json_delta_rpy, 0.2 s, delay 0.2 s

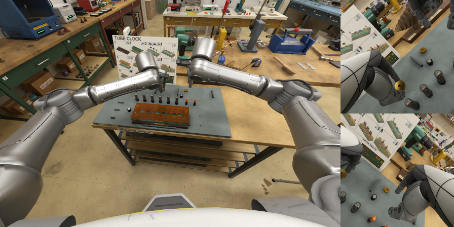R 681 -152 157, -1 0 -100, 99 -11 -1, 21, tips 14 25 134, 16 77 135, 7 47 80, -11 43 71. L 705 0 104, 1 0 -100, -92 39 -1, 10, tips 16 -32 134, 17 -68 135, 7 -48 70, -11 -45 61. Base. Head -4 50. Camera 134 -6 554, 64 -5 -77, -7 -100 0

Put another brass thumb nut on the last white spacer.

{"right": {"position": {"x": 30.7, "y": -2.1, "z": -12.5}, "rotation": {"roll": 0.0, "pitch": 0.0, "yaw": -1.7}, "grip": 0.21}, "left": {"position": {"x": -26.6, "y": 34.6, "z": 5.8}, "rotation": {"roll": 0.2, "pitch": -0.1, "yaw": 2.8}, "grip": 0.00}}
